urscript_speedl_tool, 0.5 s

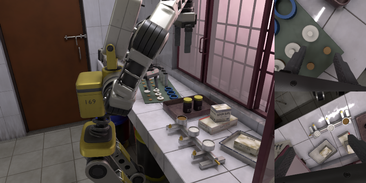R 162 182 833, 0 100 0, -12 0 99, 110. L 89 585 1405, 16 97 -19, -76 0 -65, 57. Base. Camera 1506, -1 40 92, 100 4 0

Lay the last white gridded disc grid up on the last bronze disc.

speedl(in_tool([0.000, 0.000, 0.000, 0.00, 0.00, 0.00]), a=5) # right
rq_move(0) # right
speedl(in_tool([-0.199, -0.084, -0.022, 0.00, 0.00, 0.00]), a=5) # left
rq_move(122) # left
set_base([0.000, 0.000, 0.000])
